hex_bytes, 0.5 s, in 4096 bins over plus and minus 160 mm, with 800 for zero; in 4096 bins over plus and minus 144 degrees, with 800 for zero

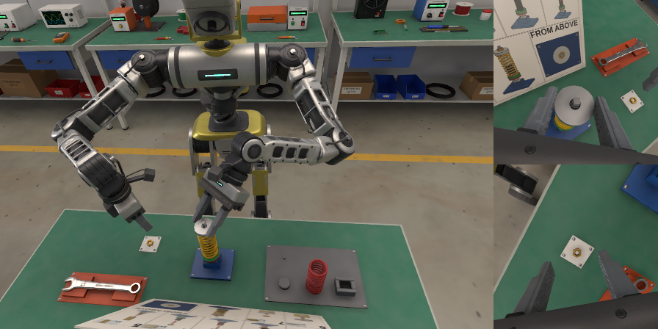R -312 618 474, 14 98 12, 63 0 -78, 56. L -126 553 403, -52 69 -50, -70 0 72, 46. Base. Camera 740, -3 67 74, 100 5 0

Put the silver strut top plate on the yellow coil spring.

8008008008008008007EA7E77FE818801802801702800800800
